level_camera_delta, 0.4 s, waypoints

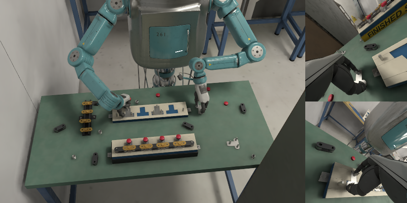R -141 1135 864, 9 99 -4, 41 0 91, 24, tips 15 20 124, 15 74 125, 6 45 63. L 228 1150 896, 0 100 0, -38 0 92, 25, tips 15 -19 124, 15 -73 125, 6 -44 64. Base. Camera 1170, 0 78 63, 100 1 0

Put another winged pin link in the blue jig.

R500500500500500500504t500497500i500502500m500500500 L495474500500511499485t501489498i501511498m500499499
